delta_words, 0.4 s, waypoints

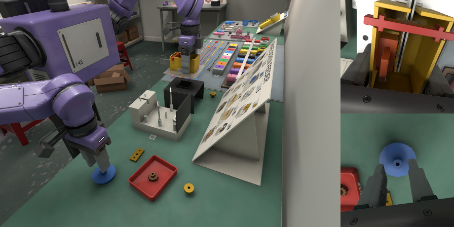R -213 401 327, 0 100 0, -90 0 43, 34. L 60 297 695, 0 100 0, 43 0 90, 64. Base. Camera 1244, -3 60 80, 100 5 0

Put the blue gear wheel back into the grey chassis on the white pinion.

R down 34 tipaway 0 L up 1 tipaway 0 close 10 B500500500
